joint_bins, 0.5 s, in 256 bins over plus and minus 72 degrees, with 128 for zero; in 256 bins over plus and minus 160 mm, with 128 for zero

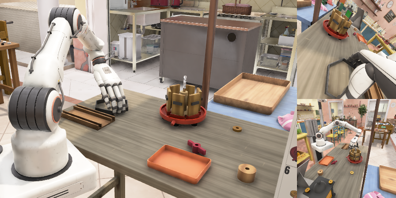R joints -50 51 67 -59 112 109, 523 388 20, 0 0 -100, -1 -100 0, 136, tips 21 -21 173, 30 152 175, 6 151 177, -18 151 172, -40 144 147. Torso joints 461. Base. Camera -152 -791 589, 56 74 -37, 80 -59 2

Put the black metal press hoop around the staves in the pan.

128 125 127 126 132 124 255 128 128 128 128 128 128 128 128 128 128 128 128 128 128 128 128 128 128 128
